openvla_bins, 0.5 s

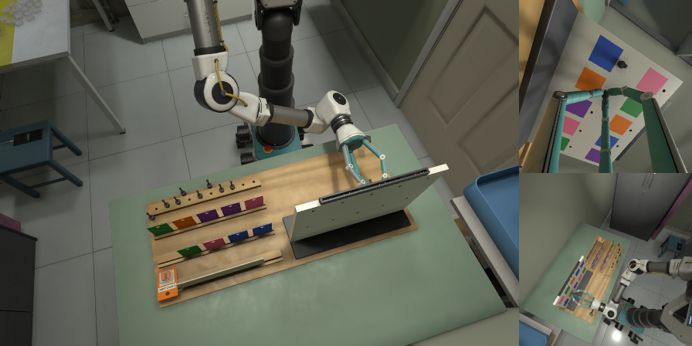R 303 45 808, 28 85 -45, -4 -46 -89, 10, tips 0 -11 199, 10 5 199, -10 6 199. Base. Camera 889, -4 -44 -90

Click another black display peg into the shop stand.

130 133 125 128 128 128 0 128 128 128 128 128 128 128 128 128 128 128 128
